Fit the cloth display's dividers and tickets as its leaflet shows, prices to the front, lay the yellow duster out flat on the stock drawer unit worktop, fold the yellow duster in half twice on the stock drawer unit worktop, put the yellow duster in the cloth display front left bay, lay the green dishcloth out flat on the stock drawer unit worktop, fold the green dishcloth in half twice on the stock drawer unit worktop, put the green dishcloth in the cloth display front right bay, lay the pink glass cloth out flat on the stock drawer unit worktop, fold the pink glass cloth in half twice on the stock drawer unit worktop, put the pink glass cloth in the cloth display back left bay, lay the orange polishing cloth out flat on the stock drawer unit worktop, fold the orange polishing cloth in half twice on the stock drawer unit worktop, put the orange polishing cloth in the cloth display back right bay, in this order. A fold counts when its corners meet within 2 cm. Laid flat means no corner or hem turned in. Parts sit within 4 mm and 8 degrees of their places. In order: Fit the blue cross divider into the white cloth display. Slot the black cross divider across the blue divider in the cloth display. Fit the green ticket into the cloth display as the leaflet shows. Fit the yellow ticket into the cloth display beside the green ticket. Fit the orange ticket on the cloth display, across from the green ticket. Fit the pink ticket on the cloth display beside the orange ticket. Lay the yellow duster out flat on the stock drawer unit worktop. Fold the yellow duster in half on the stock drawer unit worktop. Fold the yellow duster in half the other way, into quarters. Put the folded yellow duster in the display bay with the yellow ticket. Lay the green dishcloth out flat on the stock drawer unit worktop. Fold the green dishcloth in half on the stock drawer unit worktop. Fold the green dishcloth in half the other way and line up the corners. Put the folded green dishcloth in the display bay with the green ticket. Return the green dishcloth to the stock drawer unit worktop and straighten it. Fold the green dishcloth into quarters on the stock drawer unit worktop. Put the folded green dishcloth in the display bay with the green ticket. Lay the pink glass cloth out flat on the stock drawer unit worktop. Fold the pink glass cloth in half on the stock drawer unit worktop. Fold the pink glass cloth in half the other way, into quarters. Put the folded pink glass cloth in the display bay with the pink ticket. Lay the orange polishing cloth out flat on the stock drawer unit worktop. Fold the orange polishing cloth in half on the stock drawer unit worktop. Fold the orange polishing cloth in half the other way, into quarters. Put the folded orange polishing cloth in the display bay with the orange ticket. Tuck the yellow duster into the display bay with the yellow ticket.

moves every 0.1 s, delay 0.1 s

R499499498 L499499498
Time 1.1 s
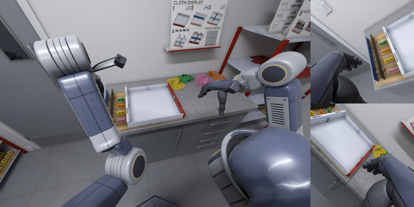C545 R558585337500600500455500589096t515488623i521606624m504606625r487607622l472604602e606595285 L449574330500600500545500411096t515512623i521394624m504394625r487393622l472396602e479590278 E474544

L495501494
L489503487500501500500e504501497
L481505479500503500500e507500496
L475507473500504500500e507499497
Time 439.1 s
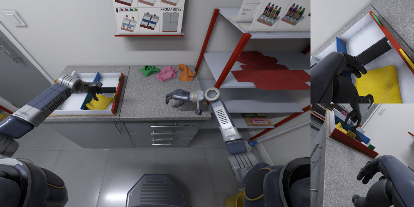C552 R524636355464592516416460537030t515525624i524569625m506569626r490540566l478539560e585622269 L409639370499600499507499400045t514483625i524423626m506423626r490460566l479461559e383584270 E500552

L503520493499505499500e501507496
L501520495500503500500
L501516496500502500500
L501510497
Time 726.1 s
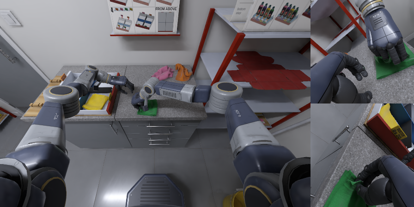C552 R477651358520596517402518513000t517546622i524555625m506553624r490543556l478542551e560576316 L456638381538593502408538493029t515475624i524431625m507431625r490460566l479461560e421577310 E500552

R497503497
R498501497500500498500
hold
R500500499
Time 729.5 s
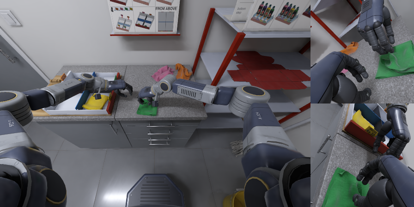C552 R487639359494599512407490534027t514526625i524568625m506568626r490540566l479539560e583578310 L456637372533593515415537463015t516467623i524437625m506437625r490460565l479461559e393566292 E500552

R517498501501512511500t501499500i500501500m500501500e523511484 L509500483501487500500t499502501i500501500m500501500r500500501l500500501
R516498501501511511500e522512484 L509500483501487500500t500501500i500501500
R515498500501511511500e520513483 L508500484500488500500t500494498i500504499m500503499r500500498l500500498
R512499499501509509500t500499500 L506499488500491500500t500497500i500504500m500504500r499500500l500500499
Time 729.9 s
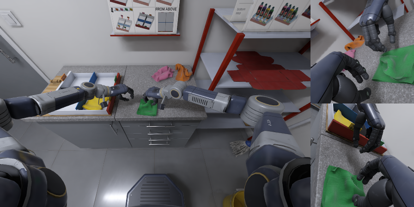C552 R492639360481597515415476548029t515525625i524569625m506569626r490540566l479539560e591581305 L459637366530593521422537449015t515468624i524438625m506438625r490460566l479461560e388564286 E500552

R509498500501506506500 L504498492500493499500m500503501r500500501l500501500
L502500495t500503501i500499500m500499501r500500501l500500501
R501499499 L501500498500499500500t501494498i499503499m500502499r500500499l500500499
R500499499500500500500 Lt500499500i500501500m500501500r500500499l500499500
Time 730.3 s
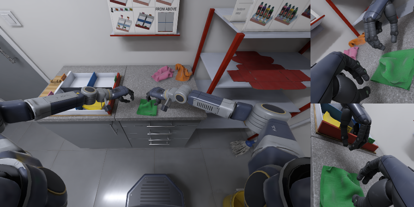C552 R495638361475595517421470554029t515524625i524569625m506569626r490540566l479539560e595586300 L460637364529593523427537442009t515465624i523442625m506440625r490460566l479461559e386563283 E500552

Lt500493498i500504499m500504498r500500498l500500499
R500499499 L501499498t499503502i501498501m500500501r500500501l500500501
R498500501498503498500 L499499496t500499500i500501500m500501500r500500501
R495501503496506496500t500501500m500499500 L496500494t500504501i500497501m500498501
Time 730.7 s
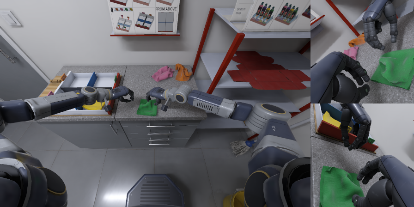C552 R495639361476596516422471556029t515524625i524569625m506569626r490540566l479539560e594586300 L460637363529593523427537442006t515463624i524443625m506442625r490460566l478461559e385563283 E500552

R491501506494508493500 L493501492
R490501508492510491500 L492501489t500503501m500498501
R489501510492512491500i500499500 L492501488m500499500
R490501510492512491500t500501500i500501500m500499500 L492501488t500502500i500499500m500499500
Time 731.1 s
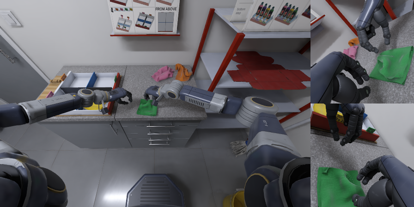C552 R491640365490599508429487569028t515525625i524569625m506568626r490540566l479539560e585583307 L457638359529593524427537442010t515466624i524441625m506441625r490460566l478461560e383563278 E500552

R490502509492512491500i500499500 L493501489t500501500
R490503509491512491500i500501500 L493501489i500499500
R491506509490511492500t500505499i500498500m500497499r500500499l500500499e464489514 L492501490500499500500
R492509508490511493500t500501500i500498500m500499500r499500500l501500500 L493502490
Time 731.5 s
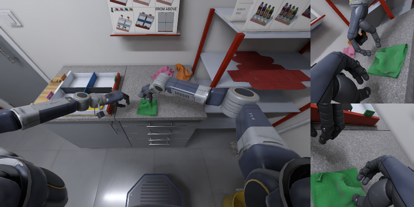C552 R487642369503600494442507581026t515527624i524568625m506567625r490540566l479539559e570578314 L453639355529593524428537442012t515467624i524440625m506440625r490460566l478461560e381564273 E500552

R492510508490512493500t500504499m500498499r500500499l500500499 L493502490500498500500
R492510507491511494500t500499500m500501500r500500501l500500501 L493501490
R494513504493508496500 L495500492500499500500
R498517501496505497500 L498500495
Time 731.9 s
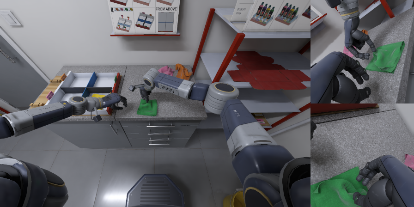C552 R484647371510597479456523587023t515528624i524567625m506566625r490540566l479539560e556578316 L450640351529593524429538440012t515467624i524440625m506440625r490460566l478461560e379565269 E500552

R501515500
R502510500 L501499499
R502505499
R501502499
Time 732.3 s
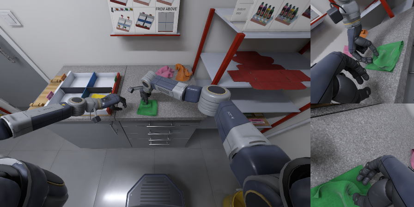C552 R484652372511597477458525587024t515528624i524566625m506566625r490540567l479539560e553580315 L450640351529593524429537440012t515467624i524440625m506440625r490460566l478461560e379564268 E500552

hold
hold
R501500498502500501500t500499500i500501500r500500499
R502500497503500502500t500504500i500498500m500498500l500500499
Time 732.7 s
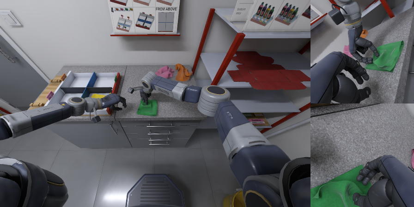C552 R484652372511597479458524588024t515528624i524567625m506566625r490540566l479539560e553581315 L450640351529593524429538440012t515467624i524440625m506440625r490460566l478461560e379564268 E500552

R502500496t500502500i500497500m500497500
R501500496501500501500t500504500i500496500m500496500
R501501497t500503500i500496500m500496500
R501500497i500496500m500496500
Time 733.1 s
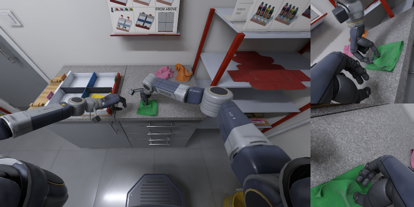C552 R484653371509598481458521588016t516532624i524563625m506562625r490540566l479539559e555581315 L450640351529593524429537440012t515467624i524440625m506440625r490460566l478461560e379564268 E500552

R501500497t499503500i500496500m500496500
R502500497t499503500i500495500m500496500
R502500497t500503500i500495500m500495500
R502500497t500503500i500495500m500495500
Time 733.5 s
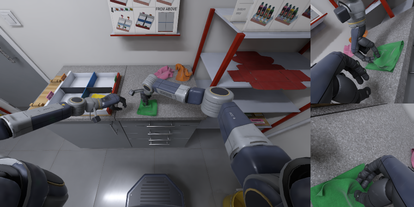C552 R484653370509598481458521588007t515535624i524557625m506557625r490540566l479539559e556581315 L450640351529593524429537440012t515467624i524440625m506440625r490460566l478461560e379564268 E500552

Rt500503500i500495500m500495500
Rt500503500i500495500m500495500
Rt500504500i500494499m500495500
Rt500504500i500494499m500495500
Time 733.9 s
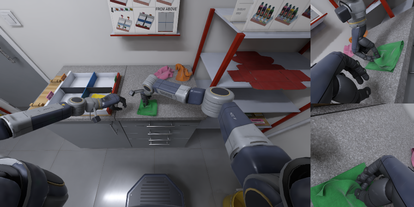C552 R484653370509598481458521588000t515538624i524551626m506551626r490540566l479539559e557582315 L450640351529593524429537440012t515467624i524440625m506440625r490460566l478461560e379564268 E500552

Rt500505500i500495499m500495500
Rt500506500
Ri499498499m500498498
Rt501512496i498495498m499494497r500500499
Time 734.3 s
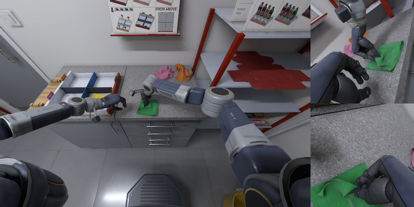C552 R484653370509598481458521588000t515538626i525549625m507550627r490540566l479539559e557582315 L450640351529593524429537440012t515467624i524440625m506440625r490460566l478461560e379565268 E500552

Rt502519493i497491497m499490495r500500497l501500497
Rt502522491i496490496m499488494
Rr500500497
Rr500500497l501500498
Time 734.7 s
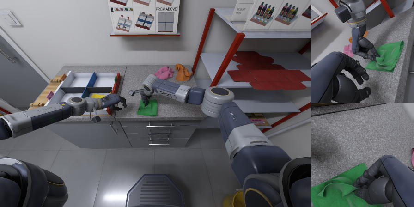C552 R484653370509598481458521588000t514539625i524548625m504547626r490540563l479539557e557582315 L450640351529593524429537440012t515467624i524440625m506440625r490460566l478461560e379564268 E500552

Rm501491495l501501498
R500498499500499500500r500500497l500500498
R500496500500498500500l500500498
R499494502499497499500r500501497l500500498
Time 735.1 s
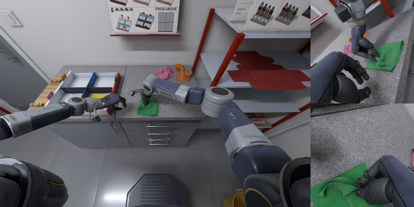C552 R484653370510598481457522587000t513540625i523548625m502547625r490540559l479539554e556581315 L450640351529593524429537440012t515467624i524440625m506440625r490460566l478461560e379564268 E500552

R498493503499495499500l500501498
R496493504499493500500r500501498e491494502
R495495505499492500500r500501499l500501499
R495497506500492500500r500501499l500501499
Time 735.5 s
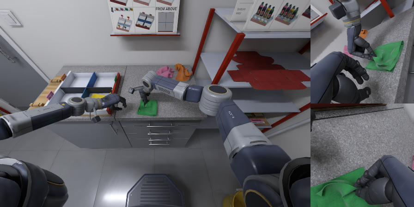C552 R482650372512597480450524583000t513540625i523548625m502547625r490541557l479540552e554580315 L450640351529593524429537440012t515467624i524440625m506440625r490460566l478461560e379564268 E500552

R495498507500492500500
R494498507500491500500r499501499l500501499
R494498506500491499500r499501499
R495498505500493500500r500502499
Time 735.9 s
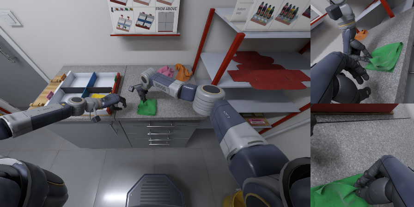C552 R479650376516597481438525575000t513540625i523548625m502547625r490542556l478542551e546579315 L450640351529593524429537440012t515467624i524440625m506440625r490460566l478461560e379564268 E500552

R496498503500495500500
R499499501500497500500
R501499499
hold
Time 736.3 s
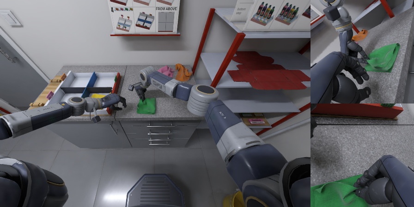C552 R478650377517597482435525571000t513540625i523548625m502547625r490544556l478542551e543579315 L450640351529593524429537440012t515467624i524440625m506440625r490460566l478461560e379564268 E500552

hold
R501499498500499500500
R499500498500497500500
R498500497500494500500
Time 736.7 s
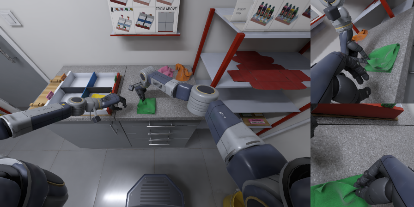C552 R478650377517597482433525570000t513540625i523548625m502547625r490544556l478542551e542579315 L450640351529593524429537440012t515467624i524440625m506440625r490460566l478461560e379564268 E500552

R496501496500491500500
R496502496500489500500
R496503496500488500500
R496503496500489501500
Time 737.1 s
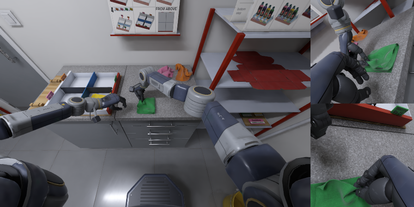C552 R476651376520597485423525559000t513540625i523548625m502547626r490544556l478542551e538580314 L450640351529593524429537440012t515467624i524440625m506440625r490460566l478461560e379564268 E500552

R498503496501491501500
R499502496501493500500
Rt503514495i499496498m503496497r499499502l500499501
R502498498t503506498i500501500m503500498r500498505l501498505
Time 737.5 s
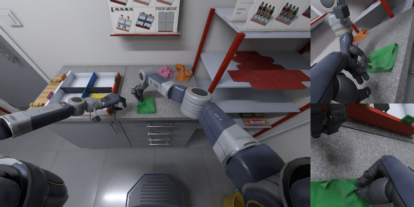C552 R474652375521597487417525551000t513540625i523548625m503547626r490543556l478542551e537581313 L450640351529593524429537440012t515467624i524440625m506440625r490460566l478461560e379564268 E500552

R502496498t502492500i501514501m503514500r500496507l501498508
R502494498t502488500i500518501m502518500r500498507
R502492499t502486499i500518498m502518499
R502489499t500493500i500509499m501508500r500501503l500500502
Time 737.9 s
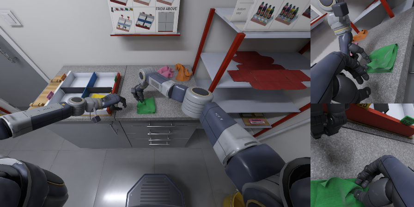C552 R475650375521597487418525551020t515530625i524564625m506565625r490540564l479539559e538580314 L450640351529593524429537440012t515467624i524440625m506440625r490460566l478461560e379564268 E500552

R503485498500501501500i500502500m500501500r500500502
R505483498501502502500i500499501
R509485499504505505500e528496505
R512488500506508507500i500501500m500501500e538499503
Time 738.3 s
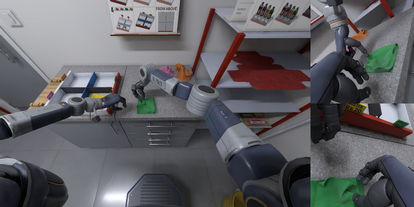C552 R476644375517598489419520555024t515527625i524566625m506566625r490540566l479539560e547579315 L450640351529593524429538440012t515467624i524440625m506440625r490460566l478461560e379565268 E500552

R514490499507510508500i500501500m500501500
R513490498507510509500t500499500
R512489499507510509500
R512491499507510509500
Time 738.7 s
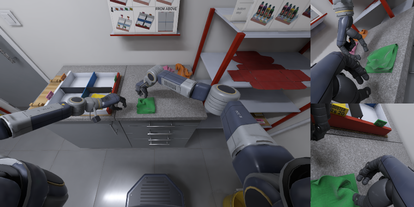C552 R480640376505600497425506566025t515527625i524567625m507567625r490540566l479539560e559579315 L450639351529593524429537440012t515467624i524440625m506440625r490460566l478461560e378564268 E500552

R510493498506507507500
R507495498504505505500
R504497499
hold
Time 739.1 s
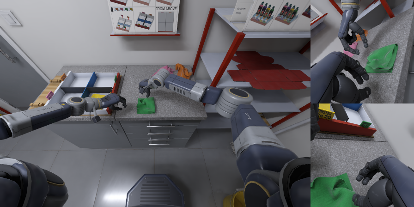C552 R484637376496600505433493574026t515526625i524567625m507567625r490540566l479539560e570581313 L450639351529593524429537440012t515467624i524440625m506440625r490460566l478461560e378564268 E500552

hold
B501500500
B508500500
R501499499 B519500500
B530500500
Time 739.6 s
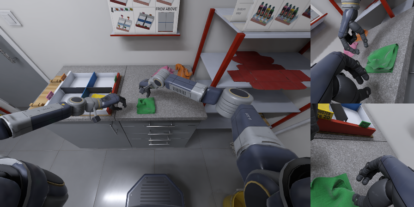C552 R484637377496600505432493573026t515526625i524567625m507567625r490540566l479539560e570581316 L450639352529593525429538440012t515467624i524440625m506440625r490460566l478461560e379564272 E500552

B537500500
B537500500
B530500500
B518500500
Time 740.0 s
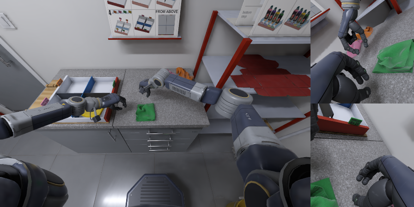C553 R484638376496600504432494573026t515526625i524567625m507567625r490540566l479539560e570581312 L450640351529593524429537440012t515467624i524440625m506440625r490460566l478461560e379564268 E500552

hold
hold
hold
hold
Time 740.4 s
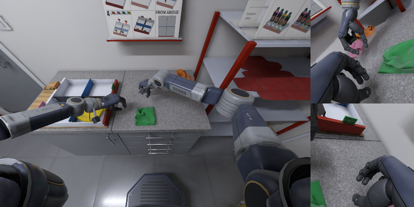C552 R484637376496600505432493573026t515526625i524567625m507567625r490540566l479539560e571581314 L450639350529593525429538440012t515467624i524440625m506440625r490460566l478461560e378564268 E500552

hold
hold
hold
hold
